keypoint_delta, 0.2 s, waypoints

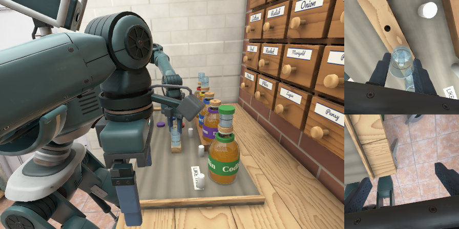R -62 209 228, 0 100 0, 0 0 -100, 110. L -5 363 706, 0 100 0, 77 0 -64, 37. Base. Camera 443, -2 38 93, 100 5 0

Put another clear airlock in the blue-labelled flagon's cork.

R500500500 L512437507496499503503499497 B500500500
